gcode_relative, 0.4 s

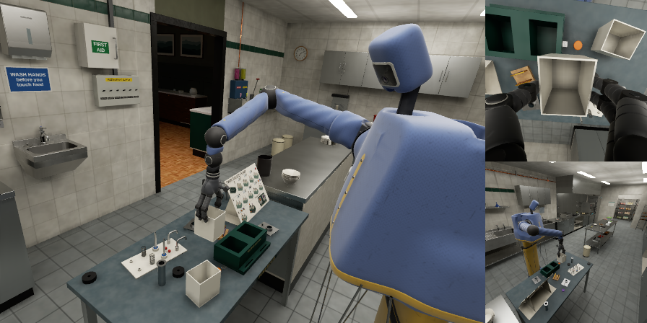R 690 -139 278, 1 0 -100, 19 98 1, 85, tips 0 -55 177, 15 52 178, -15 52 178. Base. Camera 250 842 921, 28 -90 -34, -94 -32 8

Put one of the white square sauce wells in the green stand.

G91 G1 X-51.4 Y-75.2 Z-19.5 A0.1 B0.1 C-0.9 S69.7
